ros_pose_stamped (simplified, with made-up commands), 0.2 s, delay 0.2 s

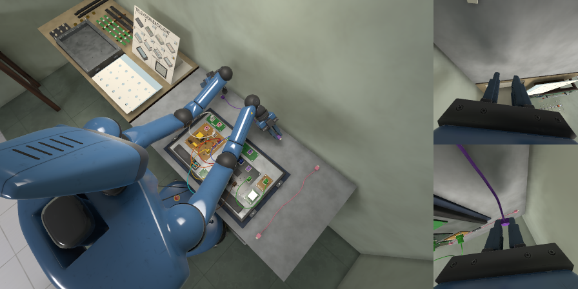R 685 -167 98, 6 -79 -61, 96 -12 26, 17. L 671 367 63, -17 63 -76, -96 5 26, 28. Base. Camera 153 -340 1155, 24 32 -92, 71 -70 -6
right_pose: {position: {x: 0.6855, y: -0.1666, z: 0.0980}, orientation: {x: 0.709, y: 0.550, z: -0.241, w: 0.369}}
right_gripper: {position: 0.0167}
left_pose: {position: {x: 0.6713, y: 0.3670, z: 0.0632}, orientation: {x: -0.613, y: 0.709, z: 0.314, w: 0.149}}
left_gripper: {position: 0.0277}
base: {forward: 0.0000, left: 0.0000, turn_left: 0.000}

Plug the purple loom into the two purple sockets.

right_pose: {position: {x: 0.6936, y: -0.1731, z: 0.1265}, orientation: {x: 0.697, y: 0.597, z: -0.190, w: 0.350}}
right_gripper: {position: 0.0000}
left_pose: {position: {x: 0.6987, y: 0.2732, z: 0.0610}, orientation: {x: -0.645, y: 0.667, z: 0.287, w: 0.236}}
base: {forward: 0.0000, left: 0.0002, turn_left: 0.000}
